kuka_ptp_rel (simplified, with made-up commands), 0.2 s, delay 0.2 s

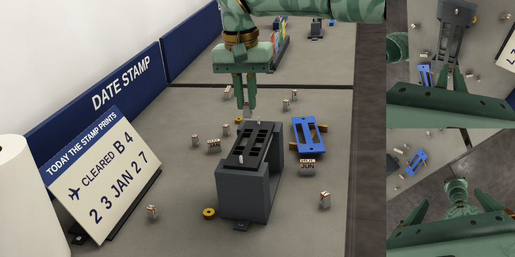R joints 134 6 -99 78 -90 116 -148, 412 19 363, 0 0 -100, 0 -100 0, 110. L joints 112 42 -116 52 143 -107 147, 578 423 190, -1 1 -100, 96 28 -1, 13. Torso joints 397. Base. Camera 186 1045 535, 58 -66 -47, -79 -60 -14

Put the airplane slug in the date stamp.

R: PTP_REL {A1 0.01, A2 -0.06, A3 0.01, A4 -0.04, A5 0.00, A6 0.01, A7 0.01}
L: PTP_REL {A1 -0.50, A2 0.58, A3 0.19, A4 0.76, A5 -0.97, A6 1.45, A7 -0.43}
L: GRIP(7.4)
